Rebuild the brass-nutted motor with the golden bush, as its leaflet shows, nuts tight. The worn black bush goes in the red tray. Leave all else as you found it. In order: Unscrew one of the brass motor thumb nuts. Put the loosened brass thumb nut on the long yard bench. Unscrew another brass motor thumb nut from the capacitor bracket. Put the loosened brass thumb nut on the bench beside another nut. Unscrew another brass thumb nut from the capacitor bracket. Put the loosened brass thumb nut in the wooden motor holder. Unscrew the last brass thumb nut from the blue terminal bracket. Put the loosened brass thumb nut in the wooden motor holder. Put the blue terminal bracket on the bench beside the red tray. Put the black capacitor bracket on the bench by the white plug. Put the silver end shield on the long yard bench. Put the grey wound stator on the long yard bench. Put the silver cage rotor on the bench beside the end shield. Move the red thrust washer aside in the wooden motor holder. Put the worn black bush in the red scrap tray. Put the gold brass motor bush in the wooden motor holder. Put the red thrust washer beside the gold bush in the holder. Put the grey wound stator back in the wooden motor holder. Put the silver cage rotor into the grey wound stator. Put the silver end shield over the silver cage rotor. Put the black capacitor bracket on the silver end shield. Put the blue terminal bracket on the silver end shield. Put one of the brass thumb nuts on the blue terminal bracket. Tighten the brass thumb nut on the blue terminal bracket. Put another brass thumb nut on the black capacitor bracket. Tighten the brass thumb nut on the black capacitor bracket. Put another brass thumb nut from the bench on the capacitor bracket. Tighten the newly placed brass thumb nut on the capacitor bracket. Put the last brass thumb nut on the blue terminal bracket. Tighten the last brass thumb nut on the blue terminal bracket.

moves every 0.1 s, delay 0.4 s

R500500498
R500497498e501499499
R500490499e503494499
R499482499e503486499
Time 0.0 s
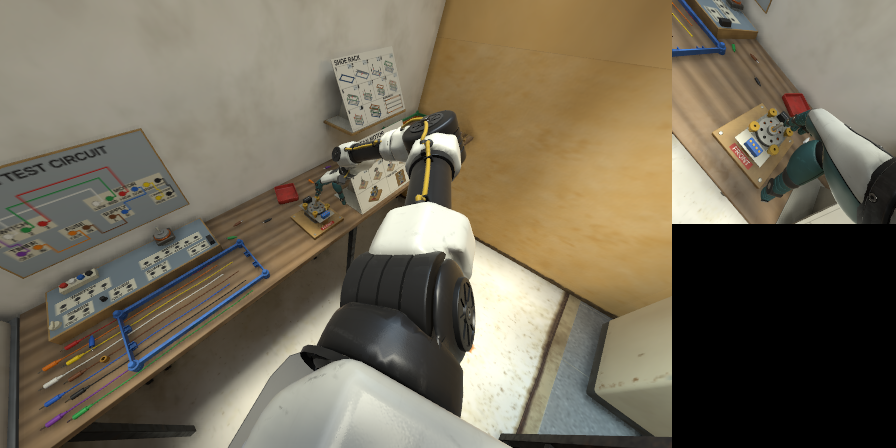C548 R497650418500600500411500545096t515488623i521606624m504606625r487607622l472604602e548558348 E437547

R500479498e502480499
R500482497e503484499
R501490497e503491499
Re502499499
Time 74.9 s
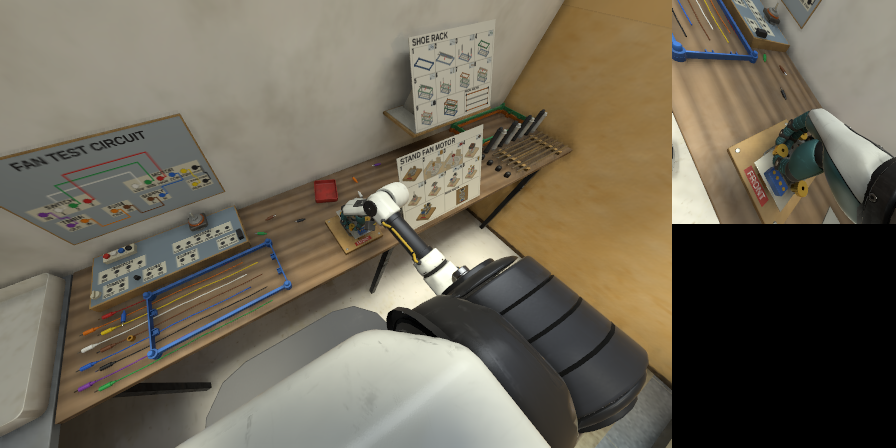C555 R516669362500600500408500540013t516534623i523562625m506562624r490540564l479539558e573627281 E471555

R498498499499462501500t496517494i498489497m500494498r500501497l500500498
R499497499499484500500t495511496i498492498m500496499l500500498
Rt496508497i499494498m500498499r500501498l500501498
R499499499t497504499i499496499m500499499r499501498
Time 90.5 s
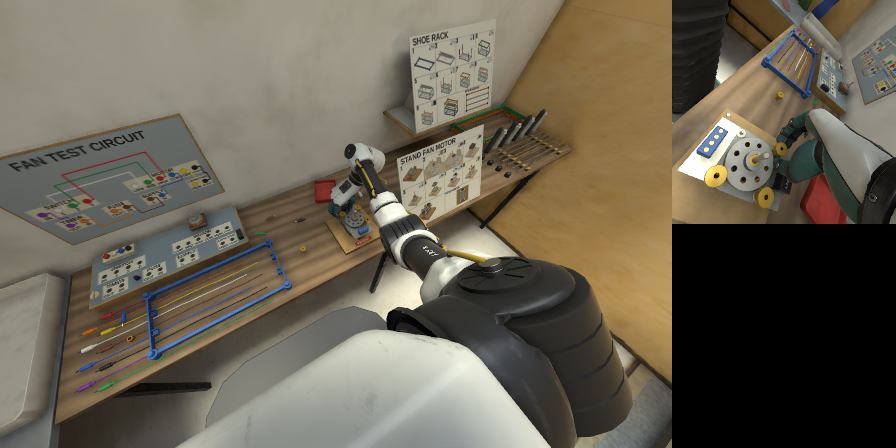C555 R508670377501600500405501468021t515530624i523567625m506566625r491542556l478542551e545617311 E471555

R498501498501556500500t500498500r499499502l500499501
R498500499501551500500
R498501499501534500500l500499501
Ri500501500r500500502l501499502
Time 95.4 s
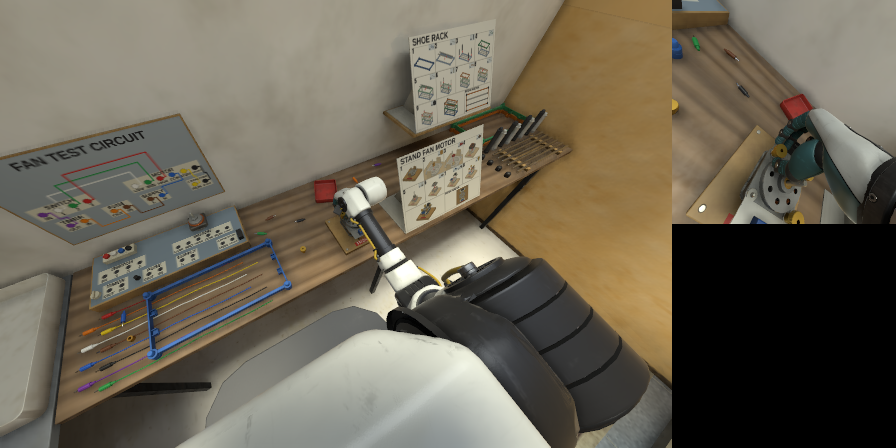C555 R508669377500600500441500581018t515530625i524563626m506563626r490540566l478539559e550633284 E471555

R500501500500443501500t499508497i499495498m500497498r500501499l501500499
R500501500499442501500t499509497i499494498m500496498r500500497l501500497
R500500500499442501500t499505498i500496499m500498499r500500497
R499500500499447500500i499494499m500497499r500500497
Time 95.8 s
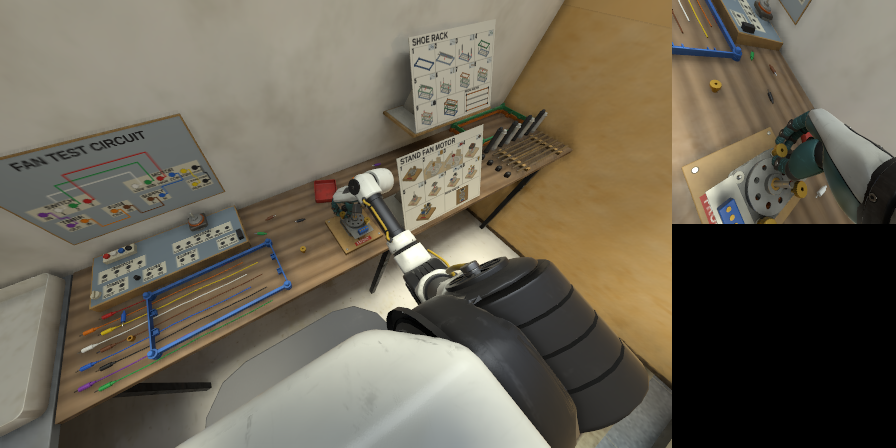C555 R508670377501600500407501537016t516532625i524563626m506562626r491540566l478539559e555628293 E471555

R499500500500453500500t499508498i499493498m500495498r500500497l500500498
R500500499500461500500l500500498
R500500499500476500500m500496498r500500497l500500498
Rt499507498i499495499m500497499r499500497l500501498
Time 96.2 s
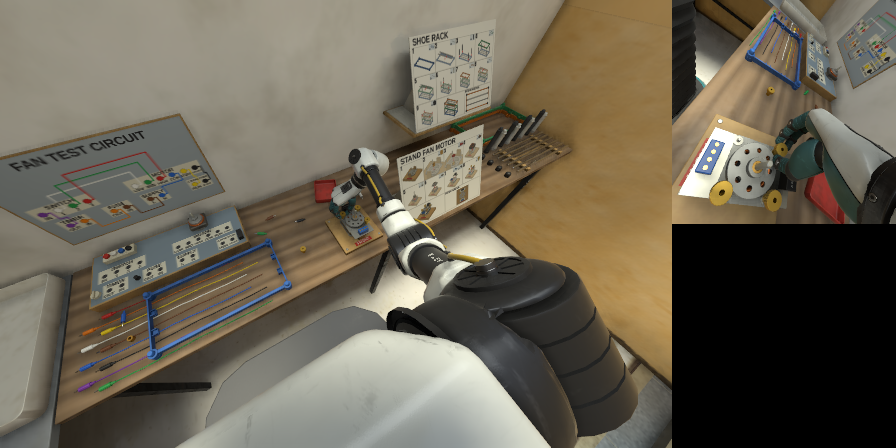C555 R508670377500600501408501461014t516533624i524563626m506562625r491540563l479539556e546618310 E471555

Rt499505498i499496499l500501498
Rt500504499m500498499r500501498l500501498
Rt500503499i500497499r500501499
Rt500502500i500498500m500499500l501500500
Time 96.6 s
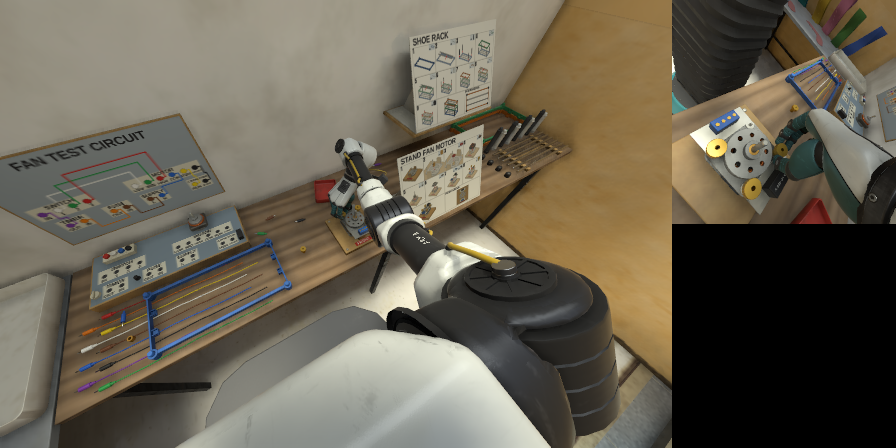C555 R508670377500600501433500425013t515533624i524562625m506561625r491540560l479540554e532606321 E471555

R500500499500502500500t501500500i500501500m500501500r500499501l500500501
R500500499500513500500t500498500i500503500m500502500
R500501499500528500500t500496500i500504500m500504500
R500501498500539500500
R500500498500547500500t500498500
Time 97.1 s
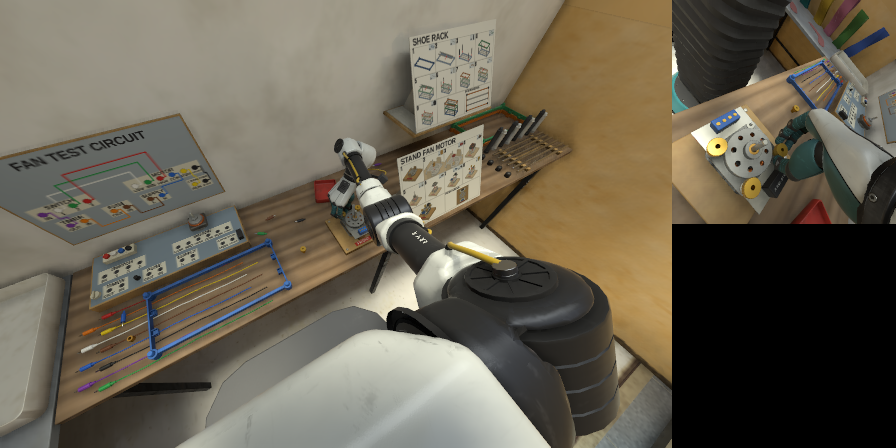C555 R508670377500600501433500425015t515533624i524563626m506562625r490541558l479541552e531606322 E471555

R500500498500553500500
R499501498500557500500t500499500r500500502l501499502
R498501497501558500500r500500503l501499504
R498501498501557501500i500499499r500500503
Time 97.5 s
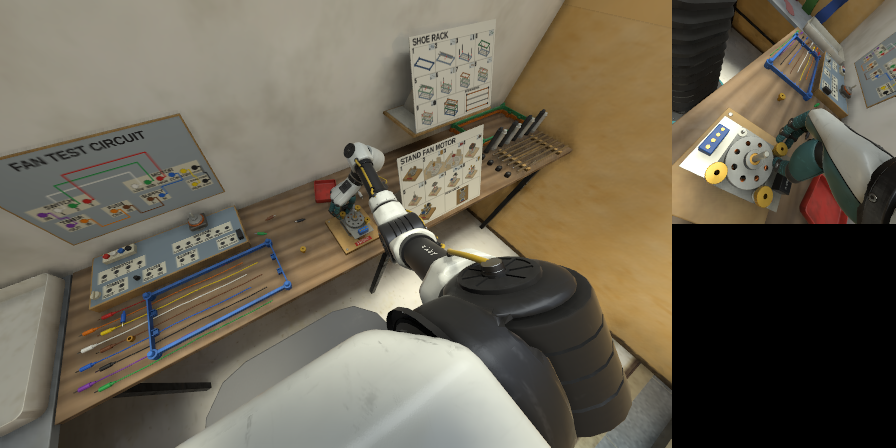C555 R508670377501600500410501457022t515529624i524567626m506566625r490540559l478541553e540614315 E471555

R498500498501557501500t500499500l500499504
R498500499501554500500r500500502l500500502
R498500499501537500500r500500502l500500502
R499501500501517500500m501500500r500500502
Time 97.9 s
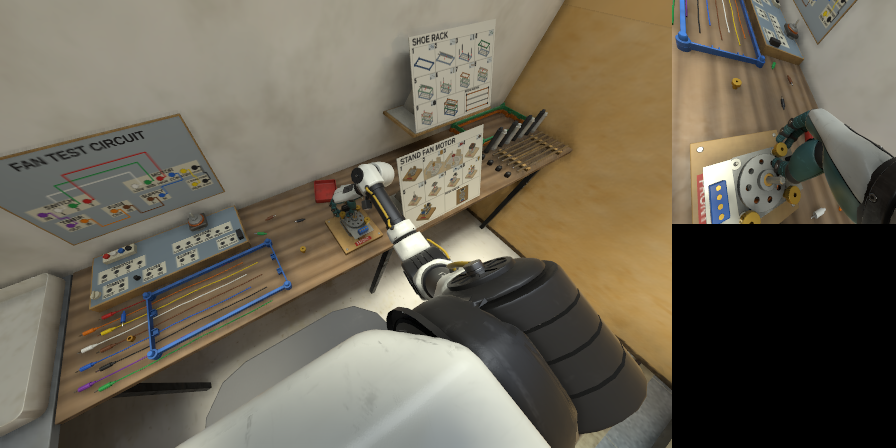C555 R508670377501600499409502541023t515529624i524567626m506566625r490540561l479540556e556627294 E471555

Rr500500502l500500501
hold
R499501499r500501502
hold
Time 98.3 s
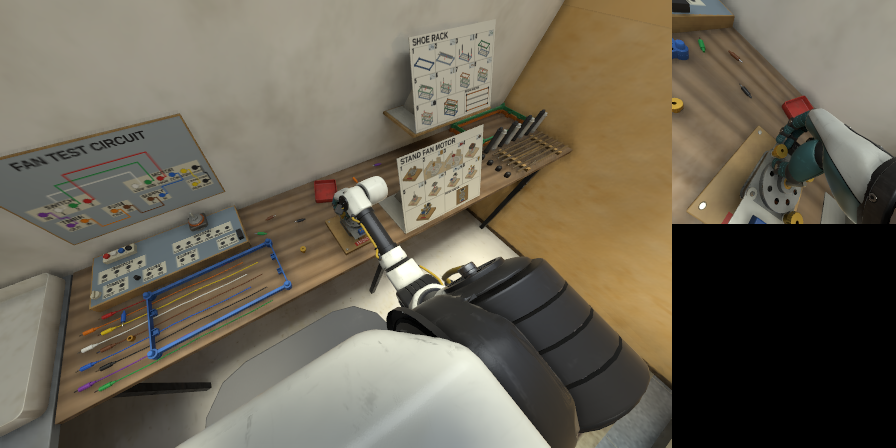C555 R508669377500600499440500580023t515528624i524566625m506566625r490540564l479539559e551632285 E471555

Rt500504500i500496500m500495500
hold
R499501499500497500500t500501500i500498500m500499500
R499501499500479500500t501510498i499496499m499496498r500500499l500500499
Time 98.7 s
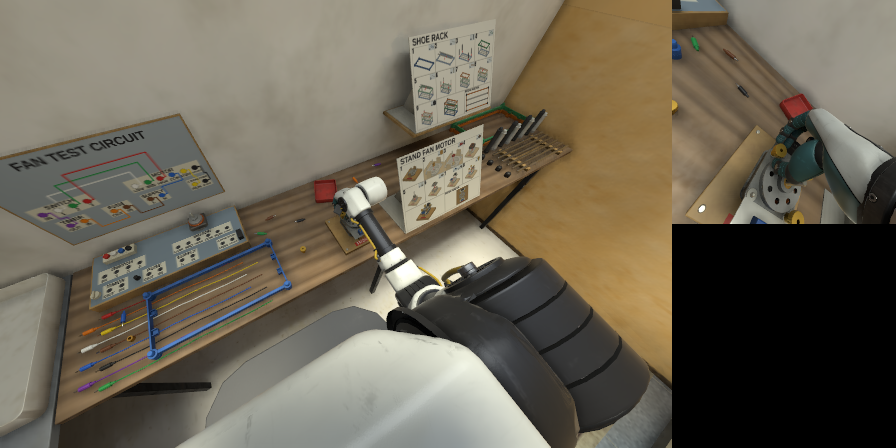C555 R508669377500600500441500581024t515528624i524566625m507566625r490540566l478539559e551632284 E471555

R500501500500459499500t502521493i498490497m499490496r500500497l501500497
R501500501500448500500t504531486i497485494m499484492
R500500501500444501500t502528487m500486493r500500497
R499500501500443501500t501524490i498486495m500487494r500500497l500500498
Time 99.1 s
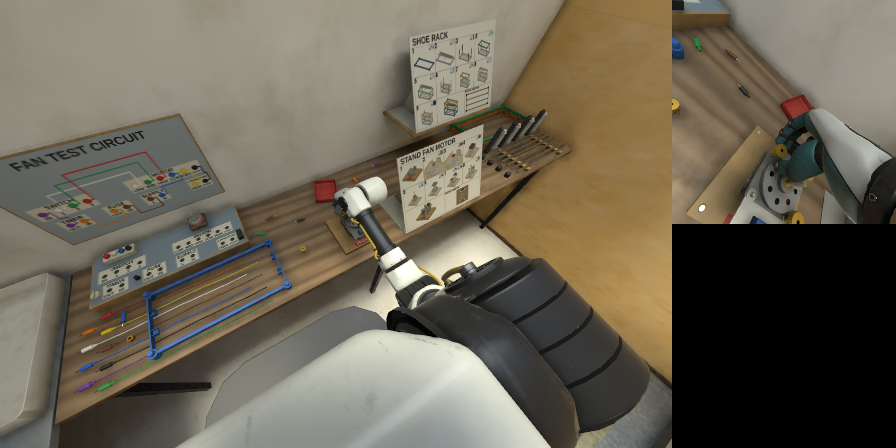C555 R508670377500600500438500578018t515530624i524563625m507563625r490540566l478539559e551632284 E471555

R499499500500442501500t500522491m500489495l500500498
R499499500500442501500t499521492i498488496m499490496r500500497l500501498
R499500500500448500500t498517494i498491498m499491497r499500497l501501498
R499500500500453500500t498513496i498493498m500493498l500501498
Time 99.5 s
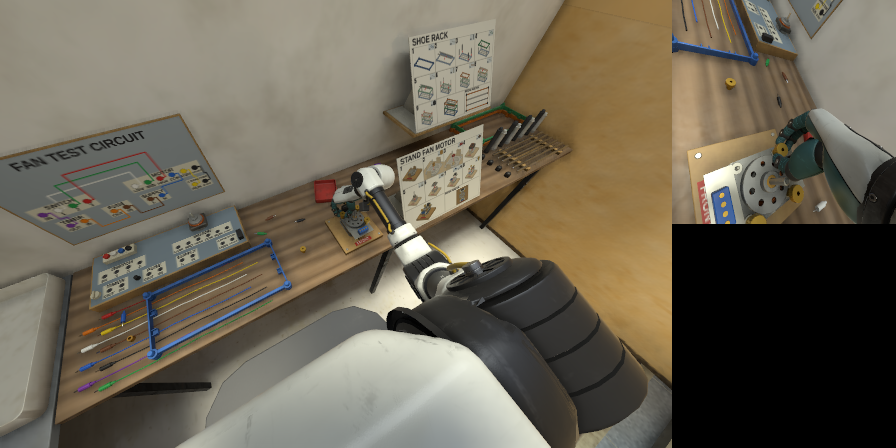C555 R508670377501600500402501521011t517535623i523562625m506561624r491540563l479539556e555626297 E471555

R499500500499459500500t498510497i499494498m500494498r500501497l500501498
R499499499499474500500t498507498i499495499m500496499l500501498
Rt497504499i499497499m500497499r500501498
R500500499t497504499r499501499
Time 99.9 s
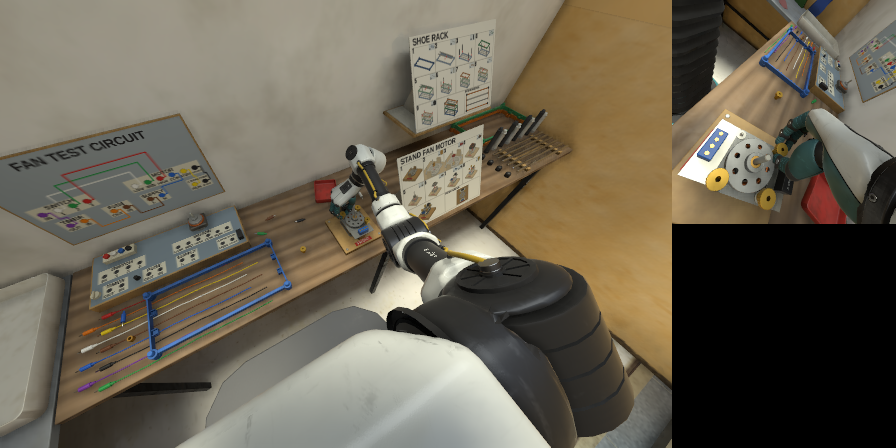C555 R508670377500600501414501449012t516535623i524562625m506561625r490540559l479540554e542615313 E471555

Rt498501499i500499499m500498499r499501500l500500501
Ri500499500r500500501
Rt500501500m500499500
R500500500500501500500t500501500i499500500m500500501r500500499l500500499
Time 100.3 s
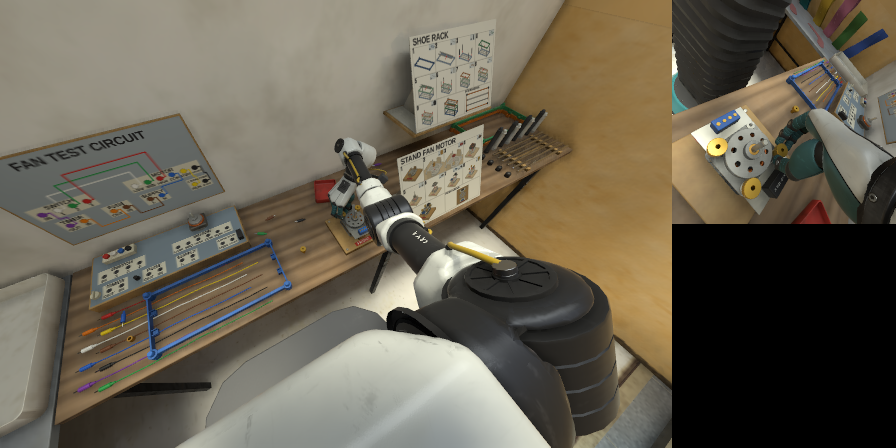C555 R508670377500600500434500425014t515533624i524562625m506562625r490541557l479541551e531606321 E471555

R500500500500512499500t500498500i500502500m500502500r500500499
R500501500501527499500t500496500i500504500m500504500
R500501498501538500500m500503499
R500501498500546500500
R500501497500553500500m500501500l501500501
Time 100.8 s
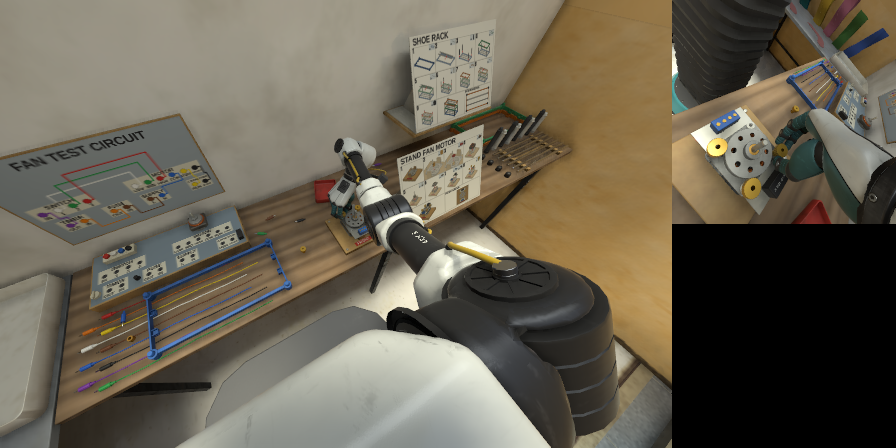C555 R508670377500600500433500425016t514532624i524563625m506562626r490541557l478541552e531606322 E471555

R499501497500557501500i500499500r500498503l500500501
R499500497501558501500r500499506l501498505
R499500498501557501500
R498501499501556500500l500500503
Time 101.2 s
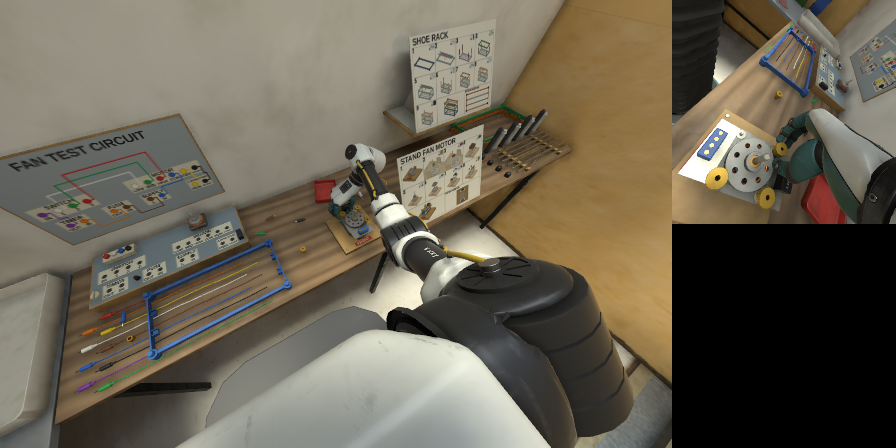C555 R508670377501600501407501463023t514529624i524567625m506566625r490541557l478541551e544617312 E471555

R498501499501555500500t501499501r500500502l500500502
R499500499501539500500r500500502
R499501499501519500500t500499500r500500502l501499503
Rr500500502
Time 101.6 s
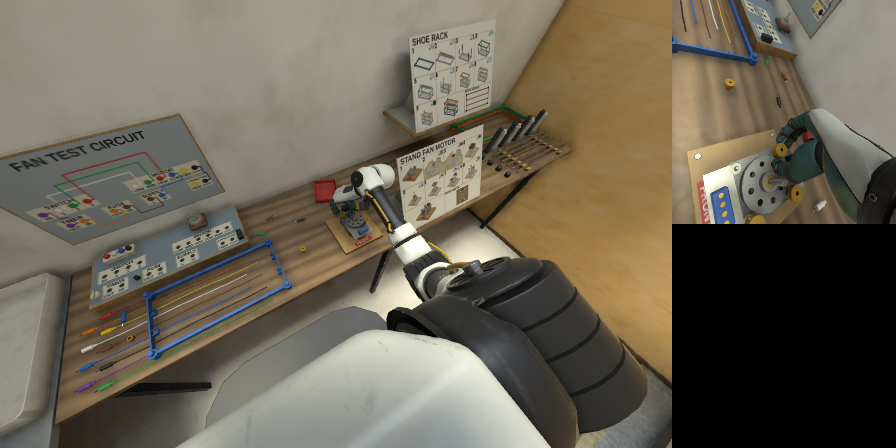C555 R508669377501600499408501539023t514528624i524566625m506566626r490540562l479540555e556627295 E471555

hold
Rr500500501l500500501
hold
hold
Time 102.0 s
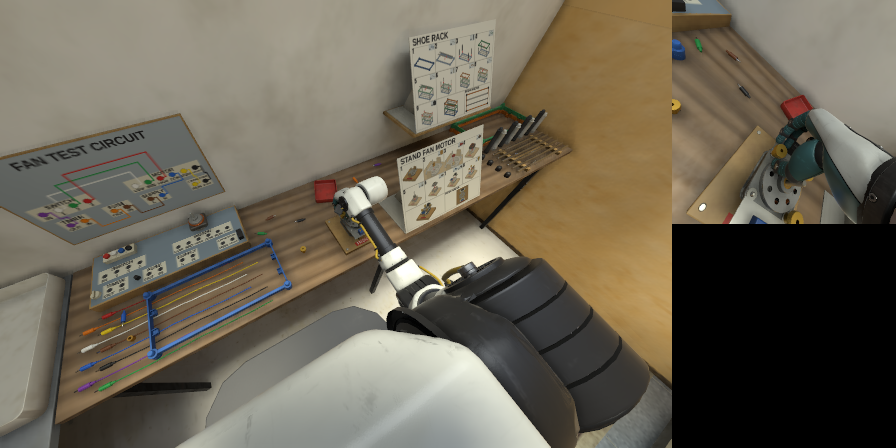C555 R508669377500600500441500581024t515527625i524566625m506566626r490540564l479539558e551632284 E471555

R500500499500499500500t500502500i500497500m500497500
R500500499500495500500t501505499i499497499m500497499
R500501500500477500500t502522494i498489497m500489496r500500498l500500498
R500501500500458500500t505538483i497481493m499482491r500500497
R500500501500447500500t506543474i497476489m499478488l501500497
